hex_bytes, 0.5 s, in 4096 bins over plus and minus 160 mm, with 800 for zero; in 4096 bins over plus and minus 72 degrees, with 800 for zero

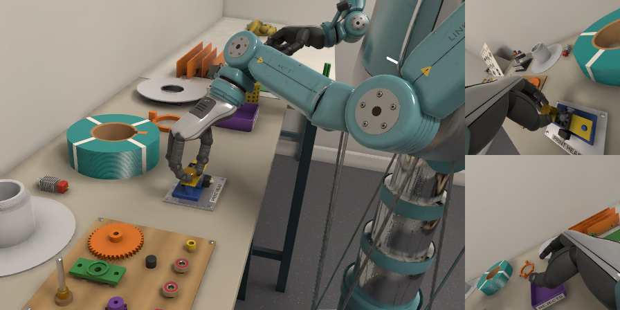R 131 263 1077, -63 39 -67, -72 2 69, 22, tips 15 21 124, 15 73 125, 6 44 74. L -41 386 666, 0 100 0, 73 0 68, 17, tips 12 -30 124, 21 -63 124, 4 -61 125. Base. Camera 450, 4 46 88, 100 -9 0

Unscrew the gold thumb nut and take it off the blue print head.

800800800800800800C408008008008008008008008008007D280780D7FE7FF7F9FAF800800800800800800800800800800800800
